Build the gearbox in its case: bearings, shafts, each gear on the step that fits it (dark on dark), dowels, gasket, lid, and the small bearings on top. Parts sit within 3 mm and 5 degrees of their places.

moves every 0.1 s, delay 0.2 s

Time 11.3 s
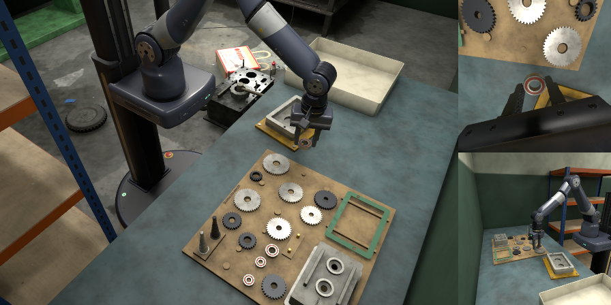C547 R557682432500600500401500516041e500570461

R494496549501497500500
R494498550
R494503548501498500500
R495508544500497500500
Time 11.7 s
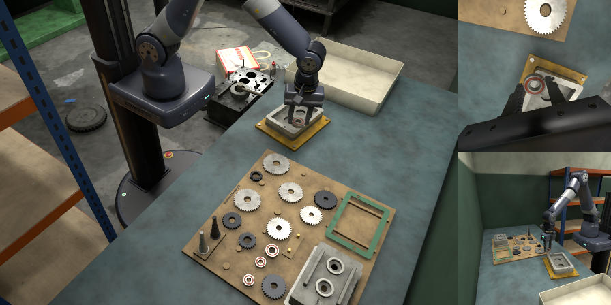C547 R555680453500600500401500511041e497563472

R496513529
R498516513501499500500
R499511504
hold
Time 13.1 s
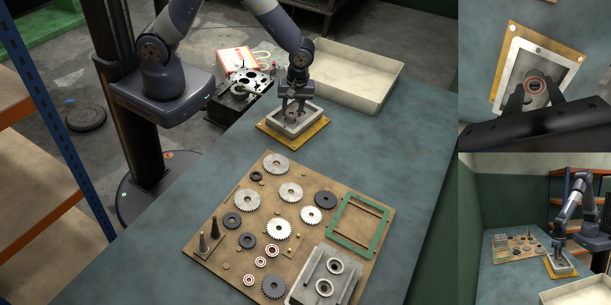C547 R553688469501600501400500508041e500564480

R499505500
R499504500
R499504500
R499504500
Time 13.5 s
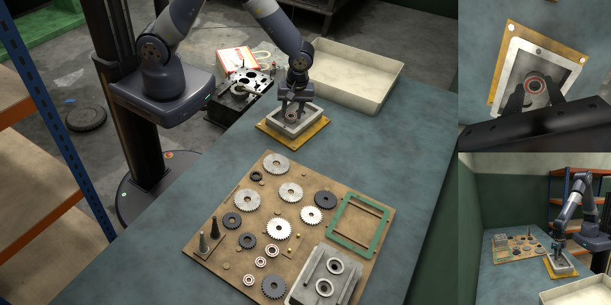C547 R553690469501600501400500508041e501565480

R499504500
R499504500
R499505499
R499505499
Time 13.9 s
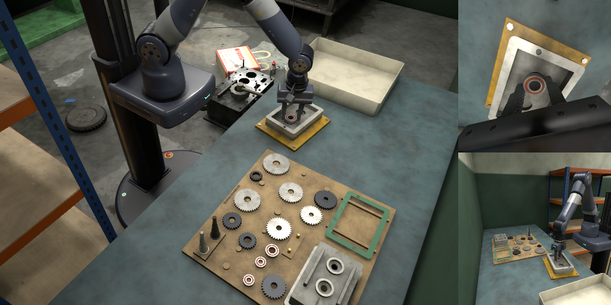C547 R553692469500600501400500508041e503566479

R499503500
hold
hold
hold
R499500500500500500510
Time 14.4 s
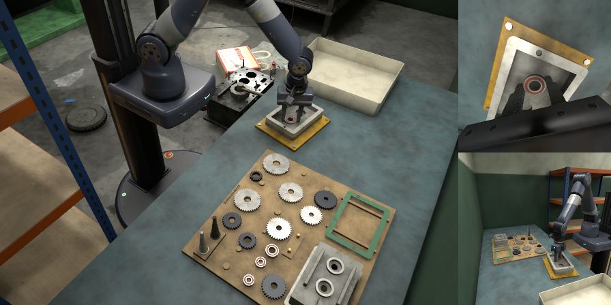C547 R553694469500600501400500508041e504567479

R499500500500500500507
hold
hold
hold
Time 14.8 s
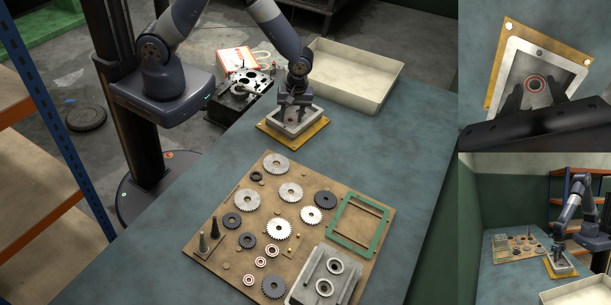C547 R553694469500600501400500508048e504567479

hold
R498488498
R498476494
R495469480
R492470465500499500500
R489478453
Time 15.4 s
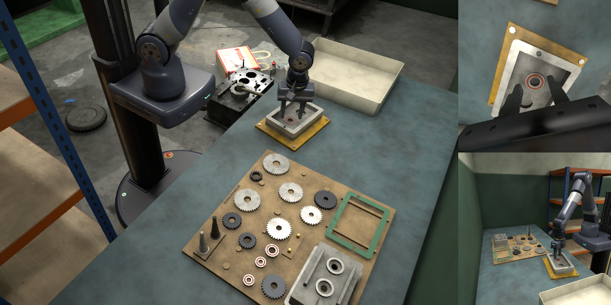C547 R552686466500600501400500508048e499563478

R488489448
R487496445
R487499444
R487501445
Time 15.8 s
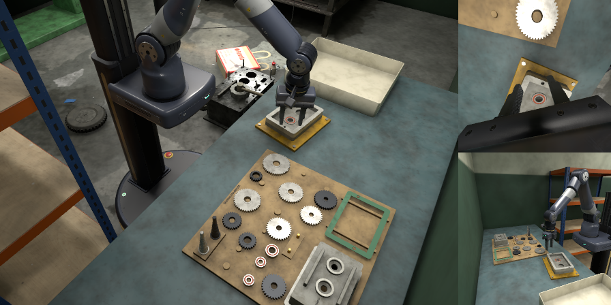C547 R548680444500600502400500507048e493561469

R487502446499499500500
R487503446
R487503445
R488502445
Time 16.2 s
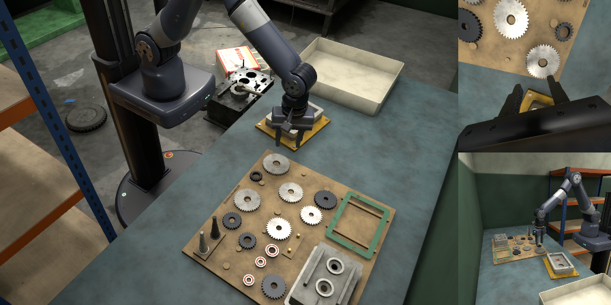C547 R543680423500600502400500506048e492564460

R488502446
R487502445499499500500
R487502445
R487502446
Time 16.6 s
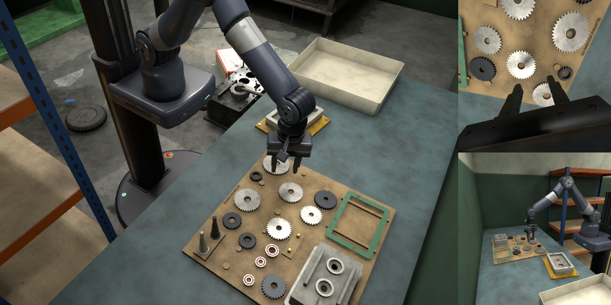C547 R538682399500600502400500506048e491570447

R487502445
R487503446
R487505446
R488509447499499501500
